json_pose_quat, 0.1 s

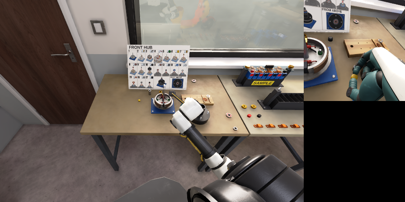R 419 -406 71, 32 10 -94, 43 -90 5, 3, tips 18 33 106, 19 58 108, 6 44 67, -10 41 60, -21 40 54. Base. Head -27 46. Camera 67 -41 653, 61 -31 -73, -45 -89 0
{"arm": {"position": [0.419, -0.406, 0.071], "rotation": [0.015, -0.960, -0.219, -0.172], "gripper": 0.003, "thumb": [0.018, 0.033, 0.106], "index": [0.019, 0.058, 0.108], "middle": [0.006, 0.044, 0.067], "ring": [-0.010, 0.041, 0.060], "little": [-0.021, 0.040, 0.054]}, "base": [0.000, 0.000, 0.000], "head": [-0.472, 0.804]}

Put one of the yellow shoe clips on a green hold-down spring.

{"arm": {"position": [0.466, -0.403, 0.079], "rotation": [0.036, -0.927, -0.330, -0.175], "gripper": 0.001, "thumb": [0.018, 0.036, 0.105], "index": [0.019, 0.055, 0.107], "middle": [0.006, 0.044, 0.066]}}
